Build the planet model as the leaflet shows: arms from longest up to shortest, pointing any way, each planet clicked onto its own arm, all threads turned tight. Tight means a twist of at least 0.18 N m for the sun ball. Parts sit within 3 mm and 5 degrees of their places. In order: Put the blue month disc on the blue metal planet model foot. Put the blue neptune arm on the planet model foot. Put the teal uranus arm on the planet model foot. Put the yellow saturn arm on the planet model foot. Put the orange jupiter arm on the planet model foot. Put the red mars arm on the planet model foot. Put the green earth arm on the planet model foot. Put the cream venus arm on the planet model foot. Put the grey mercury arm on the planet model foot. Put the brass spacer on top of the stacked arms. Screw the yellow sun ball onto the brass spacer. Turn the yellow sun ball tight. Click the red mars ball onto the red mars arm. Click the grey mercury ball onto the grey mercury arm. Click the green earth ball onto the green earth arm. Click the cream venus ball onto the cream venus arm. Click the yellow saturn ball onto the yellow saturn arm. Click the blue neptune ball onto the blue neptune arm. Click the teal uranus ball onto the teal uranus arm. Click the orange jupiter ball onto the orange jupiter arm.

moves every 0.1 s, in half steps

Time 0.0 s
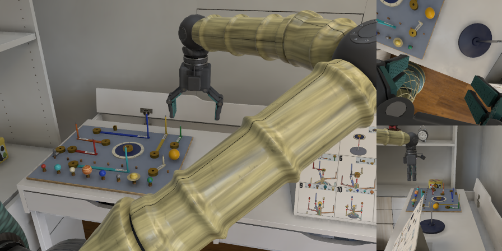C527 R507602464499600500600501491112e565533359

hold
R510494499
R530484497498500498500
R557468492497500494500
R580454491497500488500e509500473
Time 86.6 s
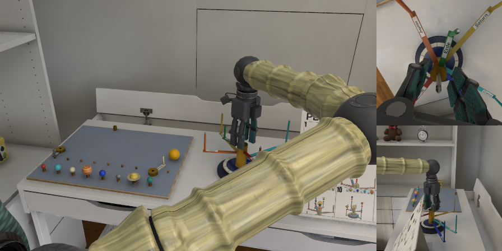C527 R547635488500600500572500569047e575563371

R486414498504506502500
R474402497507508505500e498476484
R460406497507510507500e497480488
R436430499507510507500e493478495
R413456500507510507500e490478501
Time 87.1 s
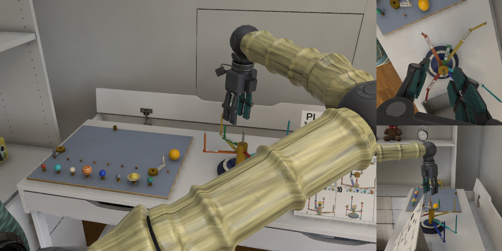C527 R537611487495600506577500564047e574556368

R400490497507512507500e491486505
R400516497509512507500e495494507
R403538499509510507500e497500512
R405548499509510507500e496504516
R408556497509510507500
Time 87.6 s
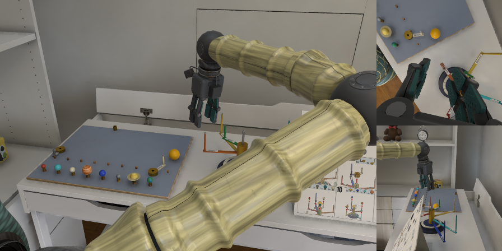C527 R514614487491599514583499556047e572554371

R410558498509510507500
R412560498511510507500
R414562498511510507500e489506527
R414564498509510507500e486508535
R416566498509512507500e481504540
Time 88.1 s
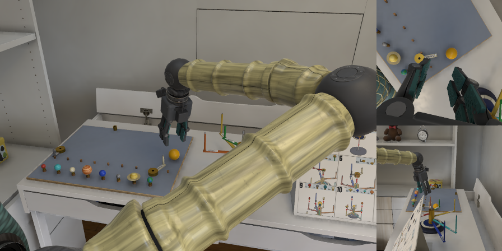C527 R489630486488596524588500547047e568554379

R422568499509510505500e479502542
R430570498509508505500e477504544
R450560498e482508536
R472546499e489510527
R488526499
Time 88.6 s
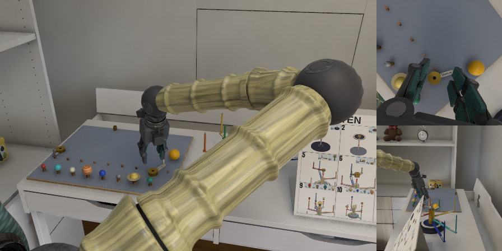C527 R471648486486594531591500541047e562555390

hold
hold
hold
R498520500
R498540500
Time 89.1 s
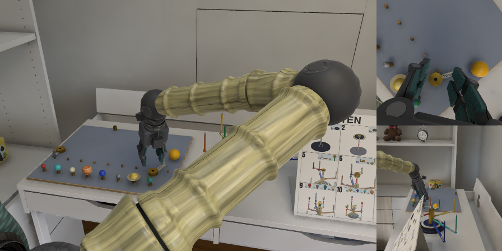C527 R471651485486594531591500541047e562556391

R498546500
R500538500e499518512
R500522500e501514506
hold
hold
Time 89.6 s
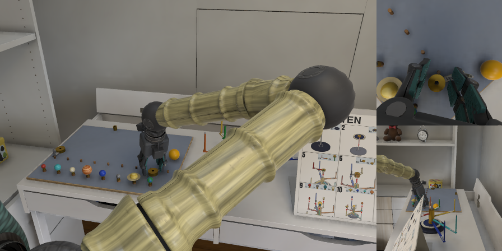C527 R471659486486594531591500541047e562559393

R498500500500500500460
R500500500500500500460
R500500500500500500460
R500498500500500498467
hold
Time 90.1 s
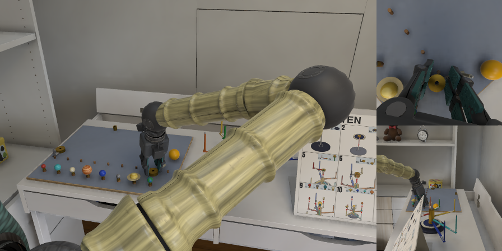C527 R471659486486594531591500541033e562559393

R498500500500500500500
hold
hold
hold
hold
R500484500
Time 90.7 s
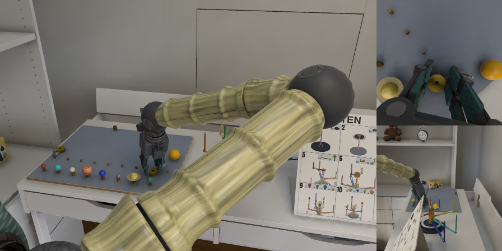C527 R471659486486594531591500541033e562559393

R500464500
R502438498e506482479
R506418499e509478471
R518408500e512476463
R530404501e515478457
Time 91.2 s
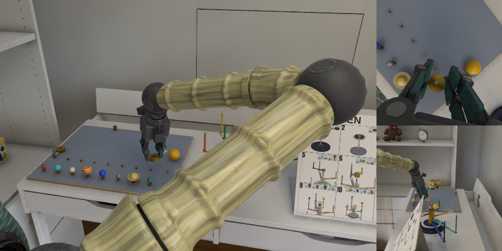C527 R473642486486594531591500541033e564554387

R544406503e520486452
R558414503e524494450
R574430504e528504449
R584442506e528512451
R592456506e530520451
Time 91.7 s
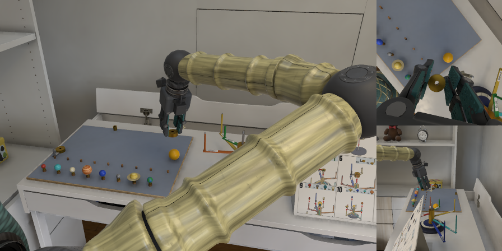C527 R491621487486594531591500541033e571553373

R598468505e527522455
R602480506e527526457
R602486506e525528461
R602494506e522528464
R602498506e520528468
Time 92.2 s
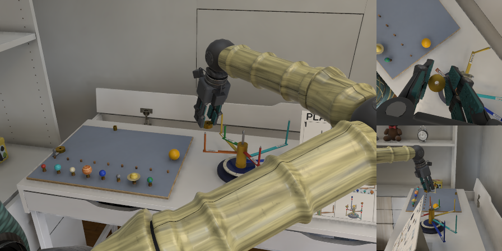C527 R516615488485594531591501541033e578561361

R600500507e517528474
R596502507
R576502505
R550500502
R524498501
